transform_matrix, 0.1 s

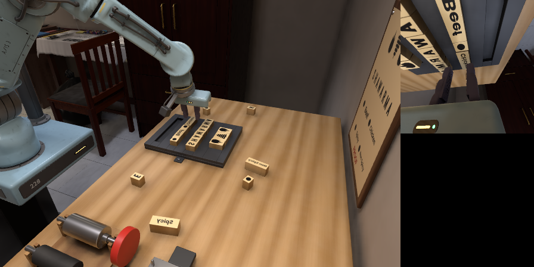R 537 264 67, -1 26 -97, -100 -4 0, 28. Base. Camera 843 -388 449, -32 78 -54, 93 37 -1
matrix: 0.043 -0.999 -0.009 0.537 -0.964 -0.044 0.261 0.264 -0.262 -0.002 -0.965 0.067; gripper: 0.028
base: 0.000 0.000 0.000

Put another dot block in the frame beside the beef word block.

matrix: 0.220 -0.974 -0.049 0.566 -0.951 -0.225 0.213 0.233 -0.218 0.000 -0.976 0.069
